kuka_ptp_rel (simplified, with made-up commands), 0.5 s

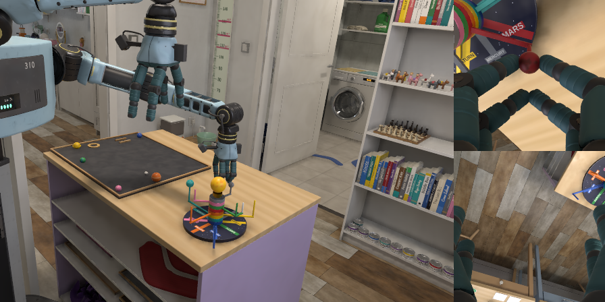R joints 128 4 -124 43 -43 100 121, 563 -93 1218, 0 0 -100, 0 100 0, 112, tips 19 -66 131, 19 66 131, -19 66 131, -19 -66 131. L joints 70 36 -71 55 -107 87 141, 598 315 892, 0 0 -100, -56 83 0, 15, tips 18 15 131, 19 -16 131, -19 -7 128, -19 6 128. Torso joints 724. Base. Camera 889 -736 1400, -25 90 -35, 95 30 9

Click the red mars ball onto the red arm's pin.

R: PTP_REL {A1 0.04, A2 0.03, A3 0.01, A4 0.09, A5 0.00, A6 -0.03, A7 0.04}
L: PTP_REL {A1 0.12, A2 0.06, A3 0.05, A4 -0.04, A5 0.03, A6 0.12, A7 -0.11}
L: GRIP(16.7)
L: SET_thumb({thumb_x 0.0, thumb_y 10.1, thumb_z 3.7})
L: SET_index({index_x 0.0, index_y -15.1, index_z 5.8})
L: SET_middle({middle_x 0.0, middle_y -6.1, middle_z 2.5})
L: SET_ring({ring_x 0.0, ring_y 6.0, ring_z 2.5})
